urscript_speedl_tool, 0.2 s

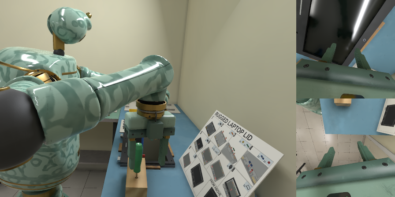R 16 253 442, 1 100 0, 95 -1 32, 66. L 77 403 944, 0 100 1, 94 0 33, 54. Base. Camera 488, 2 21 98, 100 -7 0

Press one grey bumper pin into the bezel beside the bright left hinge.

speedl(in_tool([0.000, 0.000, 0.000, 0.00, 0.00, 0.00]), a=5) # right
rq_move(102) # right
speedl(in_tool([0.000, 0.000, 0.000, 0.00, 0.00, 0.00]), a=5) # left
rq_move(130) # left
set_base([0.000, 0.000, 0.00])
